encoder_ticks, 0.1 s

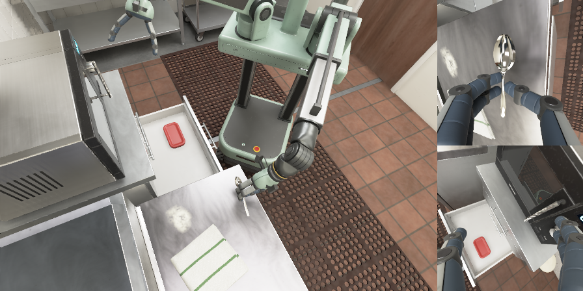R joints 46 115 46 24 -84 25, 495 -490 681, 63 -6 -78, 29 -91 31, 126, tips 0 -75 146, 12 74 147, -12 74 147. L joints -2 91 256 23 -73 -54, 795 50 469, 29 -38 -88, -52 70 -48, 2, tips 0 0 140, 12 -18 148, -12 -20 148. Torso joints 623. Camera 1086 20 1239, -49 -14 -86, -35 94 5
2571,3352,46,2322,1096,2329,126,0,-75,146,12,74,147,-12,74,147,2022,3078,256,2308,1221,1430,2,0,0,140,12,-18,148,-12,-20,148,623

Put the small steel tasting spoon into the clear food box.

2571,3352,46,2322,1097,2329,126,0,-75,146,12,74,147,-12,74,147,2023,3102,249,2306,1197,1439,1,0,0,140,12,-16,147,-12,-19,148,623
